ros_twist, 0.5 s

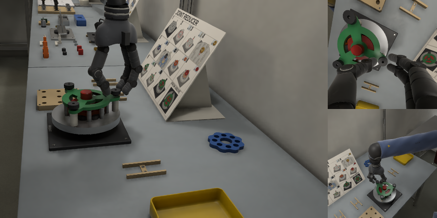R 557 -504 120, 0 0 -100, 100 7 0, 27, tips 0 -26 177, 15 25 178, -15 24 179. Base. Camera 141 -1259 450, 56 72 -41, 81 -58 8

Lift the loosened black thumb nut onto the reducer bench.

twist: {linear: {x: 0.002, y: 0.003, z: 0.000}, angular: {x: 0.00, y: 0.00, z: -0.93}}
gripper: {position: 0.014}
thumb: {thumb_x: 0.000, thumb_y: 0.010, thumb_z: -0.002}
index: {index_x: 0.000, index_y: -0.024, index_z: -0.002}
middle: {middle_x: 0.000, middle_y: -0.012, middle_z: 0.000}
cmd_vel: {linear: {x: 0.000, y: 0.000}, angular: {z: 0.000}}
